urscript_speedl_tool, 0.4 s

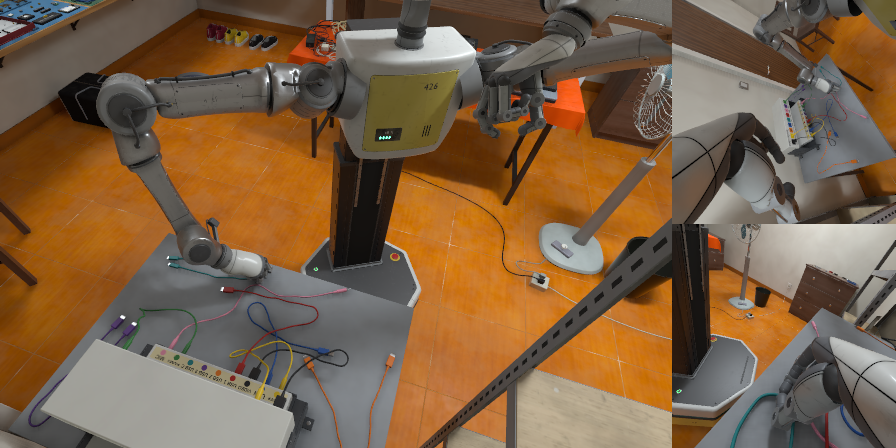R -188 918 593, 3 97 24, 99 0 -12, 0, tips 19 44 122, 20 59 123, 7 47 72, -11 45 64. L 301 358 510, 11 86 -49, 99 -8 8, 16, tips 16 -28 122, 17 -73 124, 7 -47 80, -11 -43 71. Base. Camera 923, 3 76 65, 100 -4 0

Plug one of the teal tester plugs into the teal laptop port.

speedl(in_tool([0.000, 0.000, 0.000, 0.00, 0.00, 0.00]), a=5) # right
rq_move(231) # right
set_thumb([0.000, -0.010, 0.003]) # right
set_index([-0.002, 0.011, 0.001]) # right
set_middle([-0.001, 0.004, 0.013]) # right
set_ring([0.000, -0.001, 0.004]) # right
speedl(in_tool([0.000, 0.000, 0.000, 0.00, 0.00, 0.00]), a=5) # left
rq_move(215) # left
set_thumb([0.000, 0.000, 0.000]) # left
set_index([0.000, 0.000, 0.000]) # left
set_middle([0.000, 0.000, 0.000]) # left
set_ring([0.000, 0.000, 0.000]) # left
set_base([0.000, 0.000, 0.000])
